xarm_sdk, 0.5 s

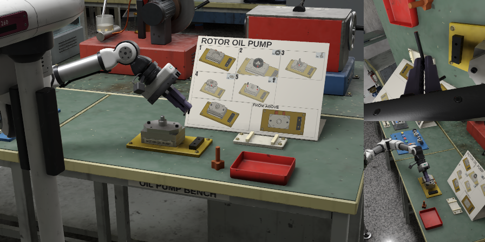R 701 -169 990, 19 -70 -68, -17 66 -73, 4. Base. Camera -720 -910 1552, 83 44 -35, 46 -89 -2
arm.set_servo_cartesian([701.4, -168.6, 990.2, -133.2, 0.3, -165.0])
arm.set_gripper_position(33)
base.move(0.0, 0.0, 0.0)

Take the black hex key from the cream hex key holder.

arm.set_servo_cartesian([694.8, -141.1, 971.3, -120.0, -0.1, -149.2])
arm.set_gripper_position(0)
base.move(-0.1, 0.1, 0.0)
